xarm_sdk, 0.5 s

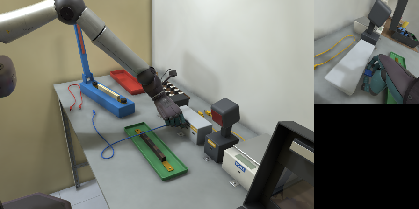R 699 -279 34, 31 5 -95, 11 -99 -2, 12, tips 15 29 106, 18 67 109, 6 44 65, -10 41 57, -22 41 52. Base. Camera 239 -1046 583, 39 80 -46, 90 -43 0
arm.set_servo_cartesian([699.5, -278.6, 33.7, -178.9, -18.1, 5.9])
arm.set_gripper_position(105)
arm.move_thumb(15.1, 28.8, 106.2)
arm.move_index(17.6, 67.1, 109.0)
arm.move_middle(6.0, 44.2, 65.2)
arm.move_ring(-10.4, 41.4, 56.9)
arm.move_little(-22.1, 40.7, 52.0)
base.move(0.0, 0.0, 0.0)

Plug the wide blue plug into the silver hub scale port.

arm.set_servo_cartesian([673.2, -283.6, 30.9, -180.1, -18.9, 2.3])
arm.set_gripper_position(99)
arm.move_thumb(17.0, 28.8, 106.5)
arm.move_index(17.6, 66.1, 108.1)
arm.move_middle(6.0, 43.3, 74.1)
arm.move_ring(-10.4, 40.8, 62.5)
arm.move_little(-21.8, 39.6, 56.9)
